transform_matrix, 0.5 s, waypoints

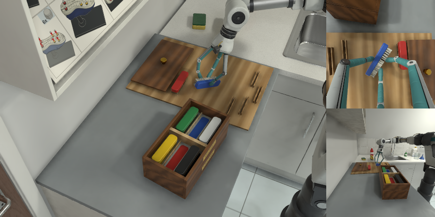R 446 -393 76, 24 23 -94, 74 -67 3, 36, tips 0 -29 200, 18 12 199, -19 12 198. Base. Camera 301 682 1087, 20 -64 -74, -96 -29 0
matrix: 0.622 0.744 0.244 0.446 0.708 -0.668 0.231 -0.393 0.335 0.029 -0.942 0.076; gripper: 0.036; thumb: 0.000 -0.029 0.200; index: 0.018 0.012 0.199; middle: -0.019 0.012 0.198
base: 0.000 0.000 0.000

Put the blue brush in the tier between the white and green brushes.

matrix: 0.772 0.536 0.341 0.446 0.440 -0.839 0.320 -0.391 0.458 -0.097 -0.884 0.079; gripper: 0.021; thumb: 0.000 -0.023 0.198; index: 0.017 0.006 0.198; middle: -0.019 0.007 0.198
